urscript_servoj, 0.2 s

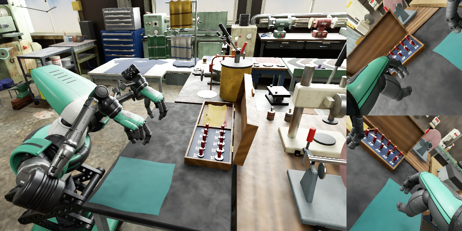R joints 140 45 -67 117 84 -104 67, 509 -108 138, 7 0 -100, 100 2 7, 28, tips 15 25 124, 23 68 125, 6 68 125, -10 40 66, -22 39 60. L joints 129 40 -57 112 80 -104 54, 529 87 138, 6 0 -100, -97 22 -6, 28, tips 15 -25 124, 24 -68 125, 6 -69 125, -10 -40 66, -22 -39 59. Torso joints 41. Base. Camera 762 -757 606, -16 87 -47, 99 16 -3
servoj([2.4499, 0.7886, -1.1746, 2.0405, 1.4663, -1.8150, 1.1765]) # right
rq_move(180) # right
set_thumb([0.015, 0.025, 0.124]) # right
set_index([0.023, 0.068, 0.125]) # right
set_middle([0.006, 0.068, 0.125]) # right
set_ring([-0.010, 0.040, 0.066]) # right
set_little([-0.022, 0.039, 0.060]) # right
servoj([2.2569, 0.7027, -0.9962, 1.9566, 1.3895, -1.8079, 0.9486]) # left
rq_move(180) # left
set_thumb([0.015, -0.025, 0.124]) # left
set_index([0.024, -0.068, 0.125]) # left
set_middle([0.006, -0.069, 0.125]) # left
set_ring([-0.010, -0.040, 0.066]) # left
set_little([-0.022, -0.039, 0.059]) # left
set_torso([0.041])
set_base([0.000, 0.000, 0.0000])

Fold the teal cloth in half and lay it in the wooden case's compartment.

servoj([2.4513, 0.7840, -1.1759, 2.0385, 1.4656, -1.8165, 1.1780]) # right
set_thumb([0.015, 0.026, 0.124]) # right
set_index([0.024, 0.068, 0.126]) # right
set_little([-0.021, 0.039, 0.059]) # right
servoj([2.2553, 0.7067, -0.9944, 1.9582, 1.3907, -1.8066, 0.9471]) # left
set_middle([0.006, -0.068, 0.125]) # left
set_base([-0.013, -0.036, -0.0007])
